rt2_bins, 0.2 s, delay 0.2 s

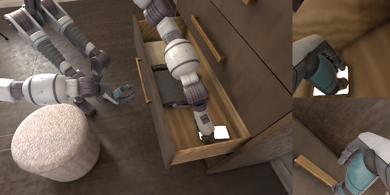R 487 -2 489, 50 87 -7, -3 -6 -100, 50, tips 21 22 153, 30 93 154, 5 93 154. L 914 17 428, 12 19 -98, -85 53 0, 21, tips 22 -40 152, 30 -80 154, 6 -83 154. Camera 869 -420 1231, -32 47 -82, 83 56 -1

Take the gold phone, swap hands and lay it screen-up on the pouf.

0 128 128 128 128 128 128 147 128 128 128 128 128 128 128 128 128 128 128 128 128 128 128 217 128 132 128 128 126 128 128 127 128
